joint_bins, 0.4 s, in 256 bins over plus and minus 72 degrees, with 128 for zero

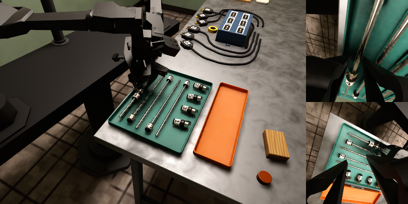R joints 35 29 59 9 95 -13, 442 -167 185, -13 11 -99, -74 66 17, 38. L joints 54 45 63 14 61 -33, 366 -22 23, -6 -28 -96, 98 15 -10, 22. Camera 754 -538 587, -39 58 -72, 82 57 2

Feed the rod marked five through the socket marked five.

131 127 134 121 117 143 147 126 115 133 128 133 128 87
